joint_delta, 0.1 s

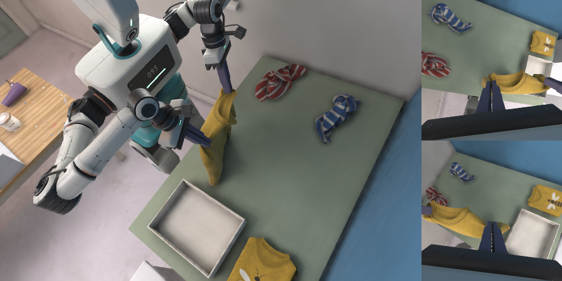R joints 108 45 -80 118 -79 84 59, 425 -98 339, 27 28 -92, 32 -93 -19, 3. L joints 122 40 -88 117 113 -89 -78, 376 103 355, 18 -13 -97, 36 -91 19, 4. Torso joints 376. Base. Camera 770 -321 1004, -43 30 -85, 80 57 -20

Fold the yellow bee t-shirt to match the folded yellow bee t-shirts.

R470484476488441470495497 L467496476487452508472497 B500500500
